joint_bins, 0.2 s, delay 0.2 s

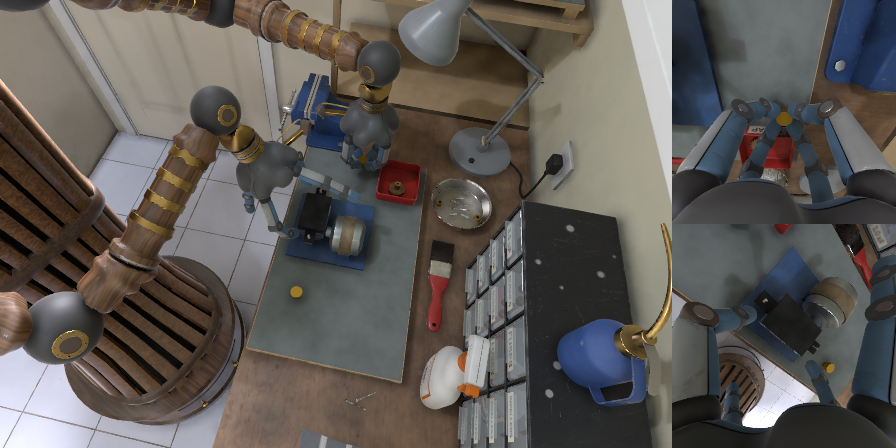R joints -33 35 -52 95 3 -103 151, 422 384 128, 43 18 -88, 39 -92 0, 110, tips 0 -64 179, 136 0 166, 0 65 179, -133 0 168. L joints -77 -56 86 110 56 -98 -13, 455 607 86, 0 0 -100, -95 32 0, 20, tips 0 21 179, 20 0 178, 1 -18 179, -19 0 179. Torso joints 492. Camera 722 25 876, -24 43 -87, 83 55 4

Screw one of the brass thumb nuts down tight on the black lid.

148 122 119 148 125 122 110 144 128 128 128 129 128 127 128 128 128 127 128 128 123 136 149 136 127 106 201 5 128 128 128 128 128 128 128 128 128 128 128 128 128
